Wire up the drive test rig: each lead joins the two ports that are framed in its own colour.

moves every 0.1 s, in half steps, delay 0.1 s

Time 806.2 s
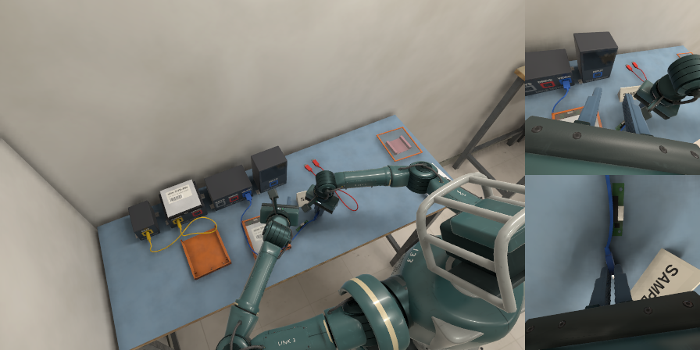C556 R543797402500600500417500556008e618735401 L506744389509557582599500489034e476726275

hold
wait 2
R500476500501500502500 L514484500497504492503
R501450502502498503500 L529468497493504483500
R503428505504494509500 L544450497490506475500
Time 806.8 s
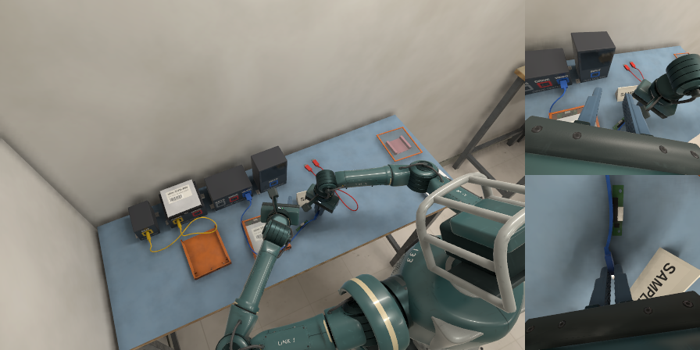C556 R543792402498600500417499556008e619733402 L509741389514558580599494488037e476727277

R506418508507492517500 L555438496487508470500
R508412509511490524500 L562430495485508467500
R511412512513488530500 L563430494485508467500
R511412512513486530500 L563432494485508467500
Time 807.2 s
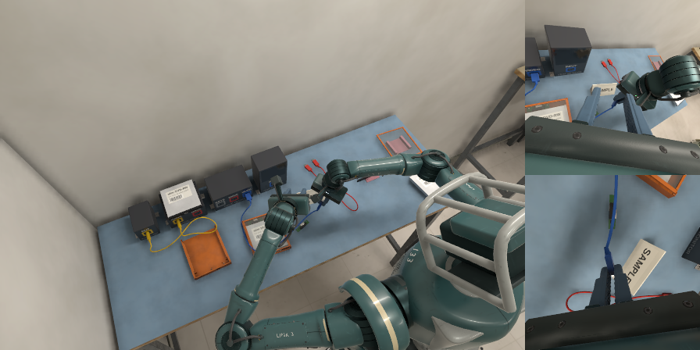C556 R544775404482598507415481549008e629726409 L521728388531560573594470484037e475730288

R513412513513484530500 L564432495485508467500
R512412511513484530500 L562432495486508466500
R512412511514486532500 L559434499486508466500
R512410511514486532500e556490511 L553448517487508470500
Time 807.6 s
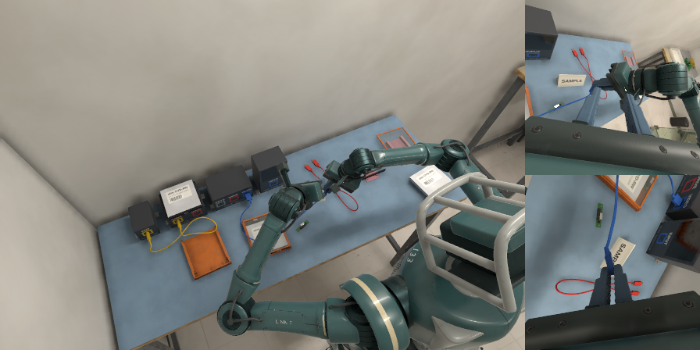C556 R547756406460591513417458537008e641721413 L534714387550557565583447484037e476730302

R512410511513486530500 L545464537489506476500
R513410513513486530500 L532484551494504484500
R514412510513486530500 L518498548497502492500
R513408508514486532500 L507502532499500496500
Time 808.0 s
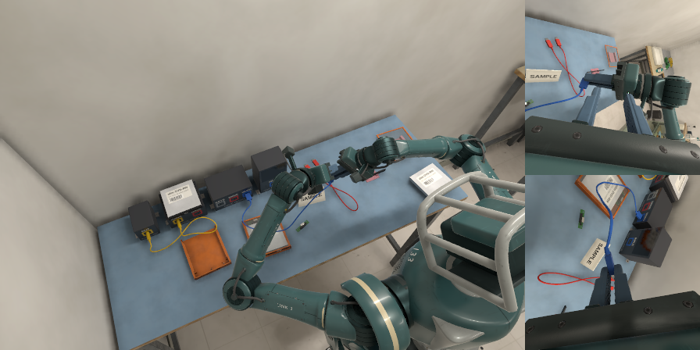C556 R549737409440578516426438524008e652719415 L541709396559554560575436484037e479730315

R513414508513486530500
R510432508508488523500
R506452506507492517500
R502474503
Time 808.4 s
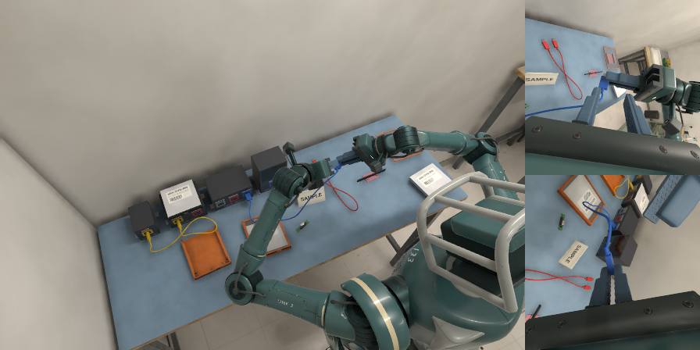C556 R552723410426565515436424513008e660717415 L541709397559554560575435484037e479730316

hold
hold
hold
hold
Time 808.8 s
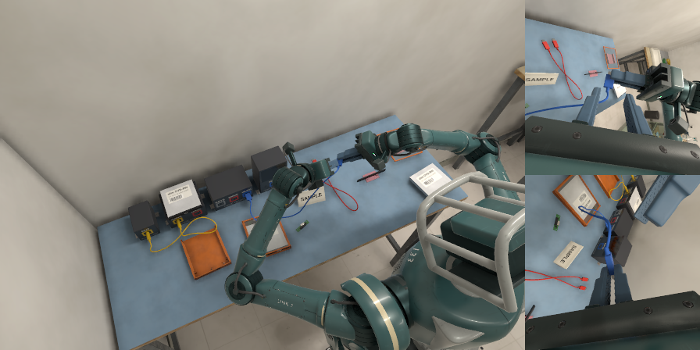C556 R552722410425564516437423513008e660717415 L541709397559554560575435484037e479730316

hold
L501502502
L511514509
L521528520501502502500
